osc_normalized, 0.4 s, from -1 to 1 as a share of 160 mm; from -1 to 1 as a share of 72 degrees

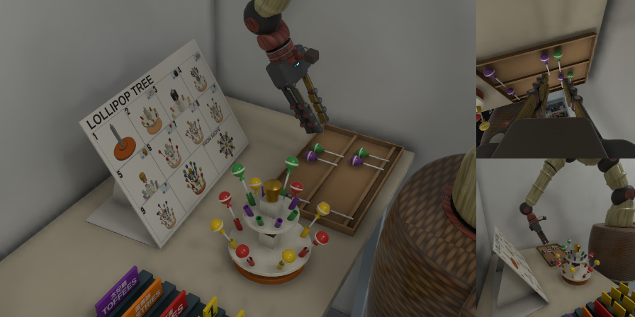R 505 -216 120, -45 -22 -87, 6 -98 21, 32. Base. Camera -51 712 788, 53 -61 -59, -76 -65 0

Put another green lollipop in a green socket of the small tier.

[0.085, -0.172, -0.274, 0.126, 0.134, 0.057, 0.52, 0.000, 0.000, 0.000]
